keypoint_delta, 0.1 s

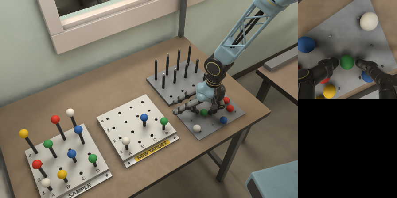R 225 930 719, -6 100 -1, -100 -6 5, 35, tips 0 -30 176, 30 124 157, 0 28 178, -30 125 157. Base. Camera 1762, -1 76 65, 100 2 0

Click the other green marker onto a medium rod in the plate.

R500501500490500501510501500t500505500i500499500m500494500r500500500 B500500500
